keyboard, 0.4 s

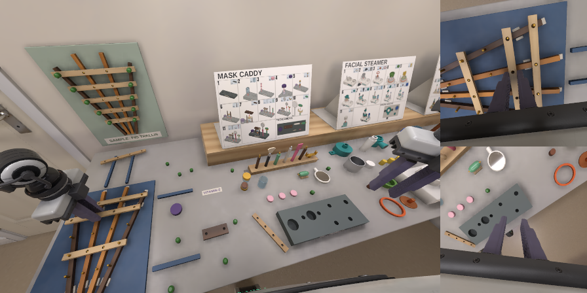R 430 348 194, 0 100 1, 86 0 -51, 30. L -407 499 184, 0 100 0, -23 0 97, 15. Base. Head -7 45. Camera 545, 0 71 71, 100 0 0

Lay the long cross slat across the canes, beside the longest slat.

L> f10 x15
